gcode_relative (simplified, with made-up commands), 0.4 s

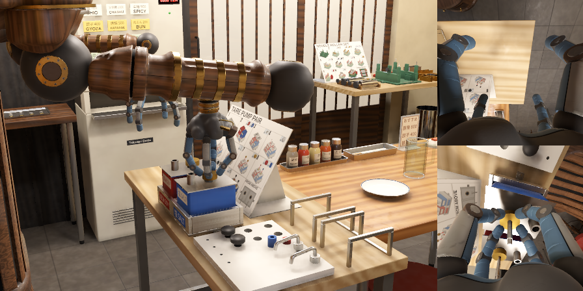R 521 90 144, 0 0 -100, -86 52 0, 37, tips 0 -27 177, 27 0 177, 3 29 178, -30 -2 177. L 498 570 194, 1 -1 -100, -70 71 -1, 176, tips 0 98 179, 97 0 179, 0 -98 179, -98 0 179. Base. Camera -25 -1191 639, 39 87 -29, 91 -42 -2

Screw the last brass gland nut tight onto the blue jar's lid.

T1 G91 G1 X-0.1 Y0.5 Z0.5 A-0.1 B0.0 C-39.9 S25.5
T1 M100 (thumb) 0.0 -5.8 2.3
T1 M100 (index) 8.7 -1.0 4.2
T1 M100 (middle) 0.5 6.8 3.0
T1 M100 (ring) -7.5 0.2 3.7
T2 G91 G1 X0.0 Y0.0 Z0.0 A0.0 B0.0 C0.0 S176.1
